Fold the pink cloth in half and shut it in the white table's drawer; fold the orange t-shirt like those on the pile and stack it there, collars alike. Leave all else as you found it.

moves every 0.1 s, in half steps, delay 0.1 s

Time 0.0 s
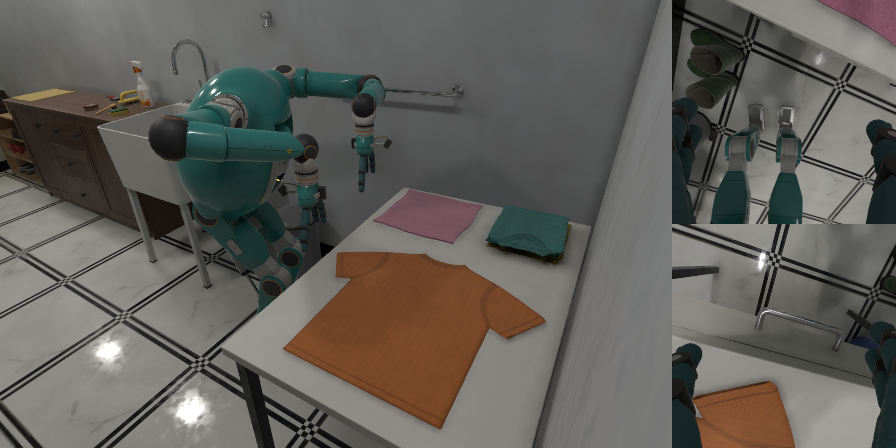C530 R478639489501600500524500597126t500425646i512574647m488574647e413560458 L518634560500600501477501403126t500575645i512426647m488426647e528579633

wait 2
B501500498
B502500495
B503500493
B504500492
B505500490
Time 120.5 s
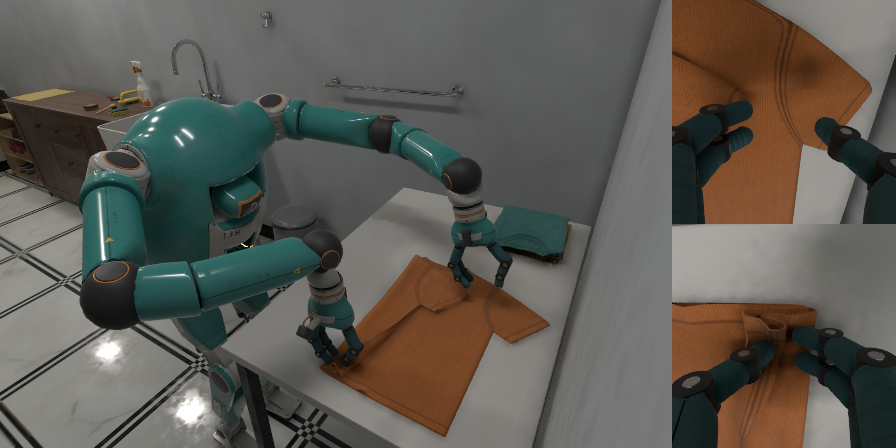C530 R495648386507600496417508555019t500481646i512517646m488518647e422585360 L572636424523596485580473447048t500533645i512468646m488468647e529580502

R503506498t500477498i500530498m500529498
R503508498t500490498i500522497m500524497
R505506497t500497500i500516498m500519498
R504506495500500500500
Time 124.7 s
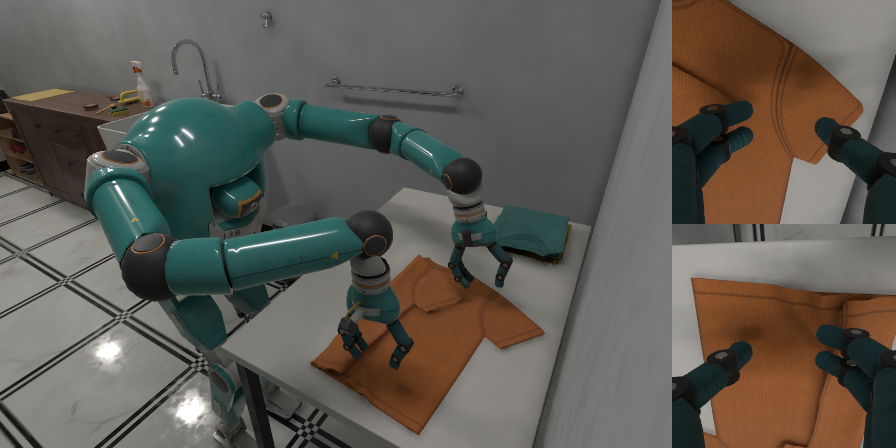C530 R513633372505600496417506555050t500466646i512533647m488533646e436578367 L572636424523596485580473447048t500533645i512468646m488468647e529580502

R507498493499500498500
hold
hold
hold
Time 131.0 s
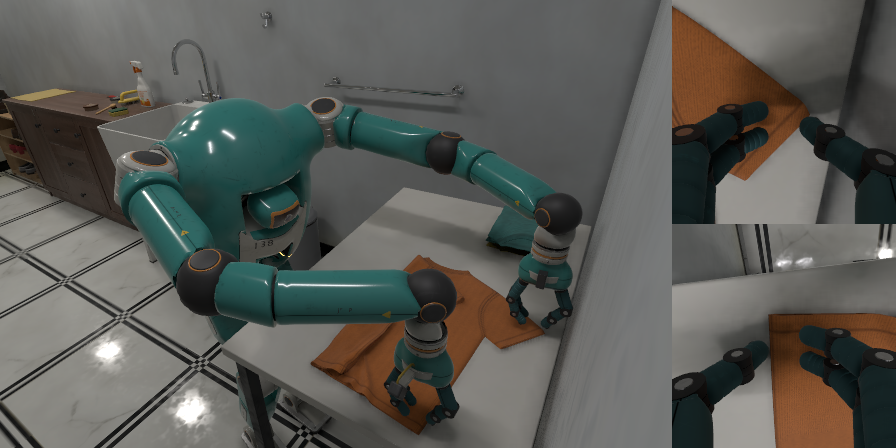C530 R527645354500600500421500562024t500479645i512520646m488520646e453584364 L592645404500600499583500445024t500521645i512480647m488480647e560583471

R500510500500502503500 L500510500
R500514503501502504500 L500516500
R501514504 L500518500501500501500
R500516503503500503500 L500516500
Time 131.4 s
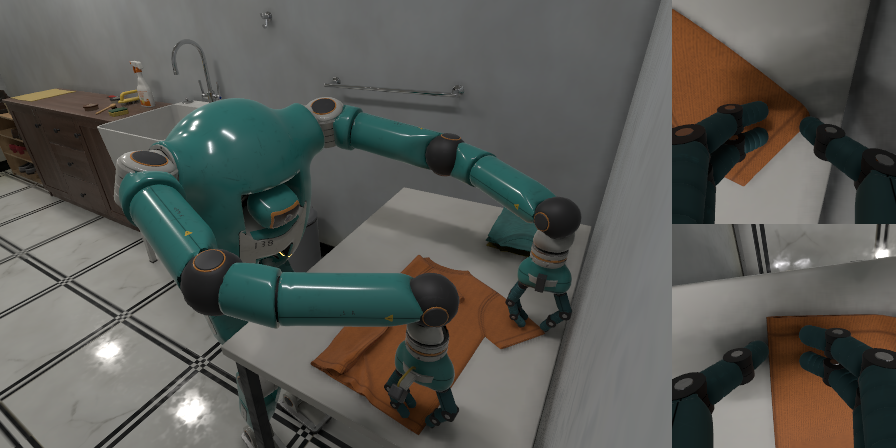C530 R527647354499600501422498563024t500479645i512520646m488520646e455585365 L592648404500600500583500445024t500521645i512480647m488480647e560584471

R500516503 L499514501
R500514503501500501500 L499514501
R500512503 L500512500501500499500
R501510501
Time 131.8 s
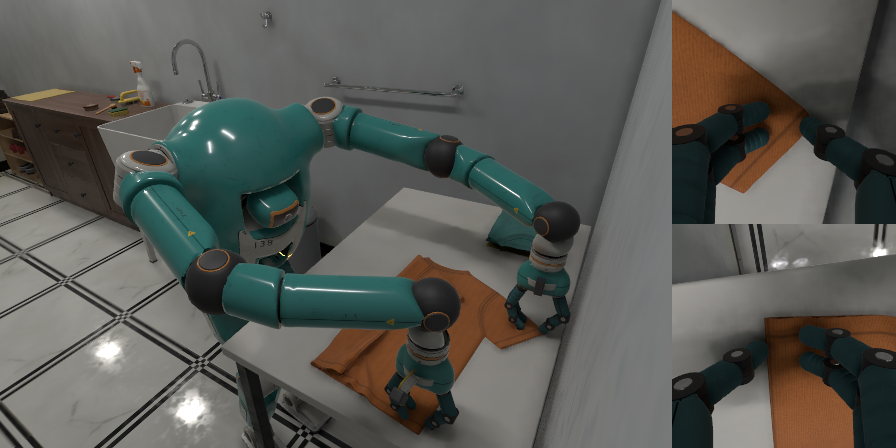C530 R527648354498600501422497563023t500479645i512520646m488520646e456586366 L592649404500600500583500445023t500521645i512481646m488481646e559585470

Rm500501501 L501508499
R500508503 Lm500498501
R500506503t500499501
Ri500501501 L500506500
Li500498501
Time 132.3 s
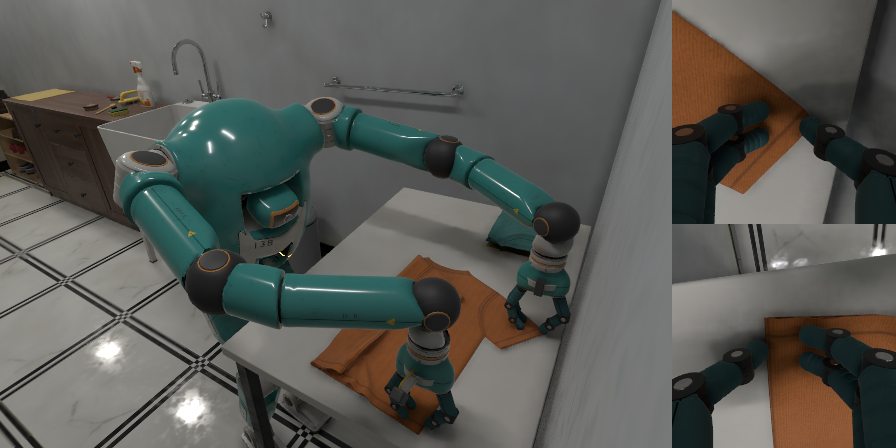C530 R527648354498600502422497563023t500479645i512520646m488519646e456586366 L592649404500600501583500445023t500521645i512481646m488481646e559585470

L501504501m500498501
hold
R500504500 L500506500
Lt500501501m500498501
Rt500498501m500502501
Li500498501m500497501
hold
R501506501
Rm500501500
R499506501t500505500i500494500m500494500 Lt500494499i500504500m500504500
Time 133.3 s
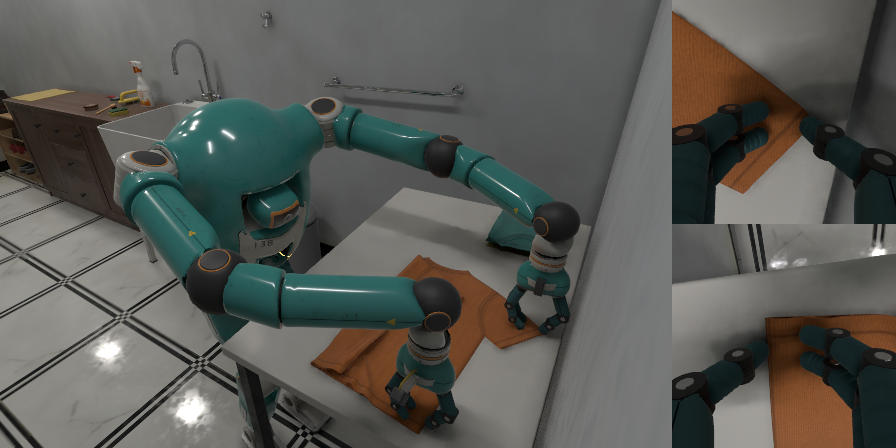C530 R527648354497600502422497563024t500479646i512520647m488520647e456586366 L592649404500600501583500445023t500521646i512480647m488480646e559585470

R497506503 L499506501t500494500i500505500
R496506504t500506500i500494500 L497506503m500505500
Rt500506500i500494500m500494500 L497506503t500495500i500505500m500505500
R497506503t500506500i500494500m500494500 L497506503t500495500i500505500m500504500
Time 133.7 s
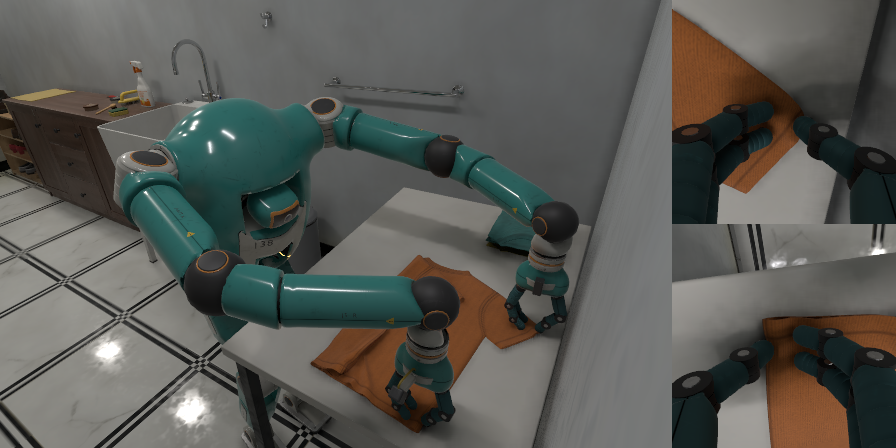C530 R527648355498600502422497562014t500484646i512515647m488515647e455586365 L592649404500600501583500445014t500516646i512484646m488484646e559585471

R496506504t500506500i500494500 L497506503t500495500i500505500m500504500
Rt500506500i500494500m500494500 L497506503t500495500i500505500m500504500
R496506501t500506500i500494500m500495500 L497506503t500495500i500505500m500504500
Rt500506500i500494500m500495500 L497508503t500495500i500505500m500504500
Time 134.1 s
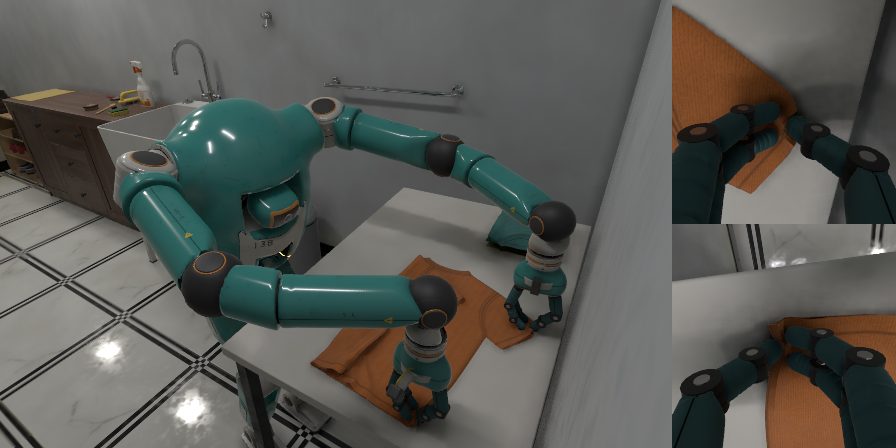C530 R526648356497600502422497562001t500491646i512508647m488509647e455586365 L591649405500600501583500445003t500510646i512489646m488489646e560585472

R497508500t500506500i500494500m500494500 Lt500495500i500505500m500504500
Rt500507499i500494499m500494499 Lt500495500i500505500m500504500
Rt500502499i500496499m500493499 Lt500495500i500505500m500504500
Rt500511495i500491497m500492497 Lt500497500i500506500m500504501
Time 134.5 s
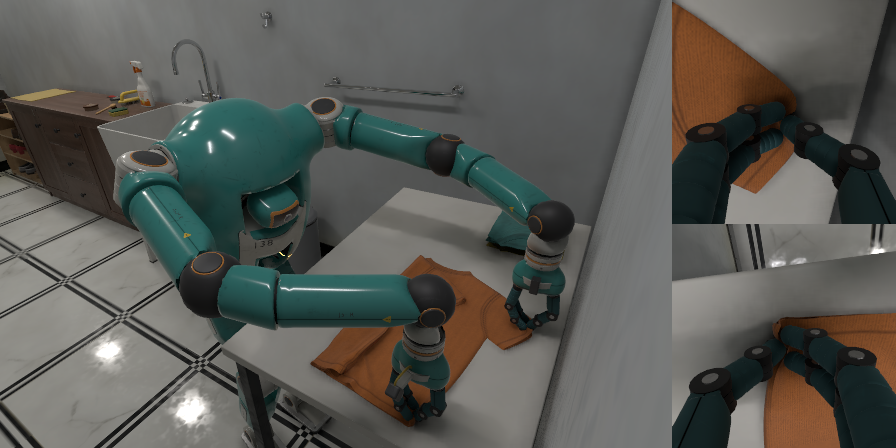C530 R526648356498600502422497562000t500493648i512506648m488507648e454586364 L591649405500600500583500445000t500505646i512493647m488493647e560585473

R499508499t500524487i500482491m500482491 L500508500t500499499i500501499m500505500
Rt500534477i500473484m500474484 L500508500m500506500
Rt500536474i500472482m500472483 Lt500491496i500508497m500506497
Ri500472483 Lt500478488i500518492m500514492
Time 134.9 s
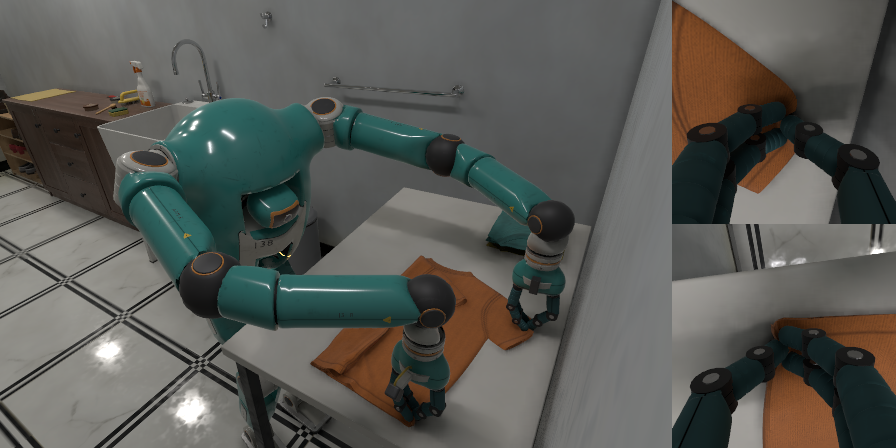C530 R526648356497600502422497562000t500495646i512504647m488505647e454586364 L591649405500600501583500445000t500506646i512493647m488496647e560585473

Rt500534476 L501506501t500468479i500526486m500521486
Lt500467476i500529483m500522485
Rt500533476 Lt500470478m500521487
Lt500477482i500521487
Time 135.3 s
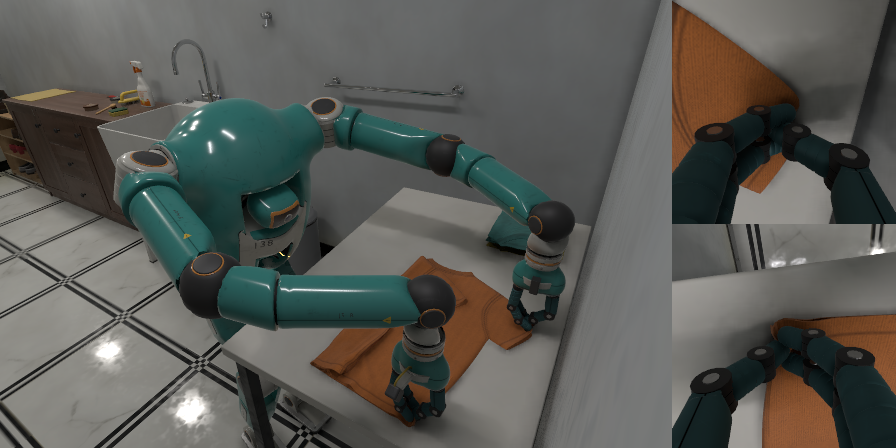C530 R526648356497600502422497562000t500496646i512504647m488505647e454586364 L591649405500600501583500445000t500491639i512506642m488504642e560585473

Lt500483487i500514492m500514492
hold
R500506500 Li500515491m500515491
hold
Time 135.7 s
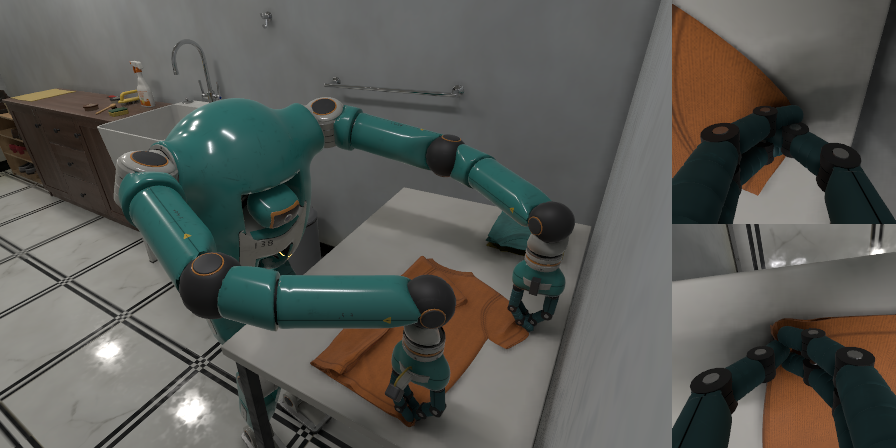C530 R526648356497600502422497562000t500496646i512503647m488505647e454586364 L591650405500600501583500445000t500489638i512506642m488505642e560585473

Lt500484488i500516490
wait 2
R499504501 L500498500
R497500500 L499494501
R496498501499500499500 L496490501499500501500
R496494501 L496486501
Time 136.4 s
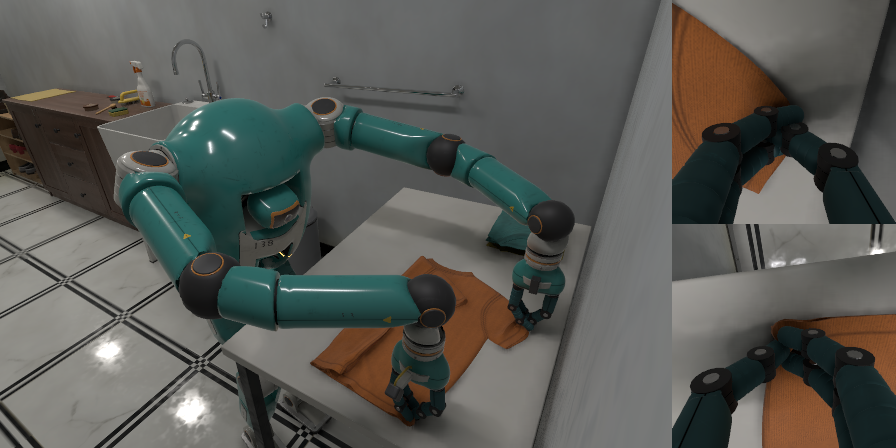C530 R526648356497600502422497562000t500496646i512503647m488505647e454586364 L591649405500600501583500445000t500488639i512506642m488505642e561585473

R497492503499500499500 L496486504
R497490503499500499500 L499486504
R497492503499500499500 L497490503t500485487m500516491
R499494501499500499500 L497492500
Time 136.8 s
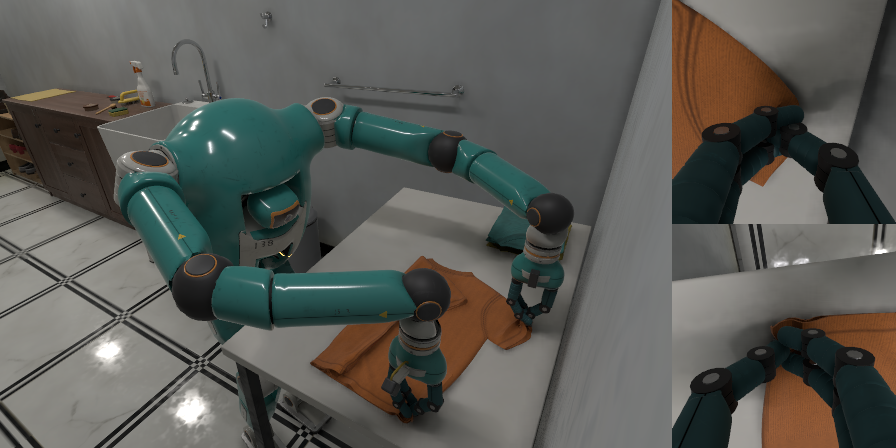C530 R525646357499600500422499562000t500496646i512503647m488504647e452585363 L590645406500600500583500445000t500488638i512507642m488505642e562583475

L499496501
hold
hold
Lt500517507i500489505m500490504
hold
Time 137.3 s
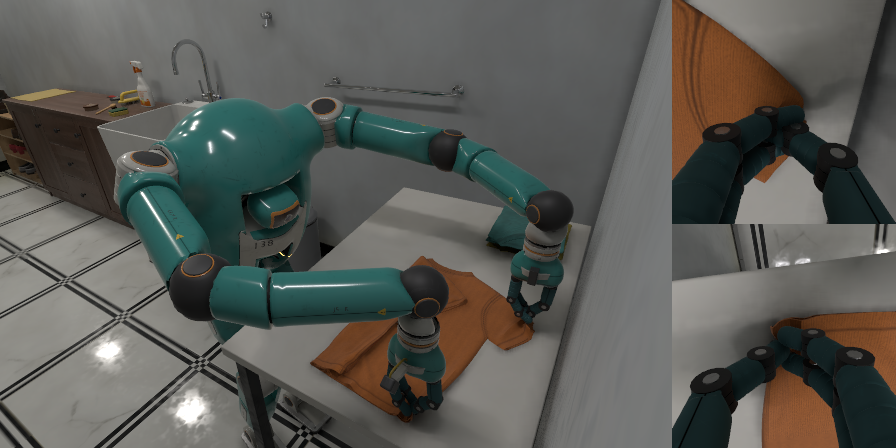C530 R525645357499600500422500562000t500496646i512503647m488504647e451585362 L589645406500600500583500445000t500488638i512507642m488506642e562583476

Lm500491504
hold
Lm500492504
Lt500513506i500491504
Lt500513505m500491504
Lt500515505i500488504m500489504
Lt500523506i500480504m500481504
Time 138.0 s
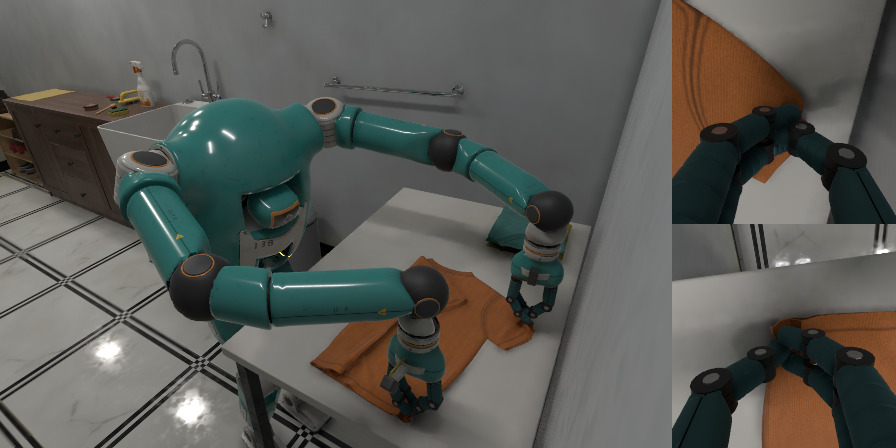C530 R525645357499600500422499562000t500496646i512503647m488504647e451585362 L589645406500600500583500445000t500493639i512504644m488504644e562583476

Lt500528506i500475504m500478503
Lt500531506i500476505m500472505
Lt500528506i500475506m500471506
Lt500529507i500473508m500472508
